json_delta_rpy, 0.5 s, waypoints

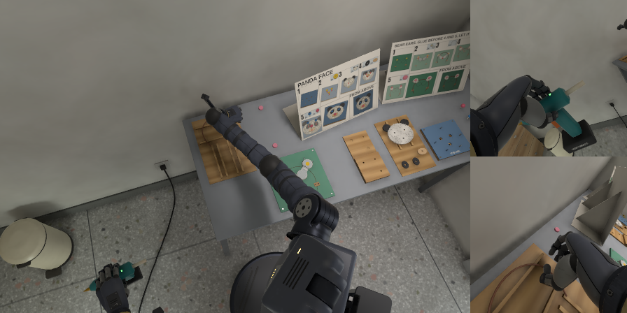R 514 -650 55, 16 -12 -98, -59 -81 1, 12, tips 17 28 106, 17 66 108, 6 43 74, -10 40 67, -21 39 59. L 579 135 312, 42 -38 -83, -62 55 -56, 35, tips 16 -24 124, 21 -74 126, 4 -75 125, -12 -75 122, -26 -70 109. Base. Camera 197 81 1440, 15 -37 -92, -94 -35 -1

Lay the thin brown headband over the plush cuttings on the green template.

{"right": {"position": {"x": 0.6, "y": 2.0, "z": -8.7}, "rotation": {"roll": -0.3, "pitch": -0.7, "yaw": -0.7}, "grip": 0.10, "thumb": {"thumb_x": 0.0, "thumb_y": 2.5, "thumb_z": -0.5}, "index": {"index_x": 0.5, "index_y": -2.2, "index_z": -1.0}, "middle": {"middle_x": 0.1, "middle_y": 0.2, "middle_z": 0.2}, "ring": {"ring_x": -0.1, "ring_y": 0.2, "ring_z": -0.8}, "little": {"little_x": -0.2, "little_y": 0.5, "little_z": -0.6}}, "left": {"position": {"x": -1.1, "y": 0.0, "z": 1.5}, "rotation": {"roll": 0.0, "pitch": -0.1, "yaw": 0.0}, "grip": 0.22, "thumb": {"thumb_x": 2.5, "thumb_y": -40.1, "thumb_z": -18.0}, "index": {"index_x": -1.4, "index_y": 24.9, "index_z": -6.5}, "middle": {"middle_x": 0.4, "middle_y": 10.8, "middle_z": -3.1}, "ring": {"ring_x": -0.2, "ring_y": 5.8, "ring_z": -1.1}, "little": {"little_x": 0.3, "little_y": 0.8, "little_z": 0.0}}, "base": {"forward": 0.3, "left": -0.1, "turn_left": 0.0}}
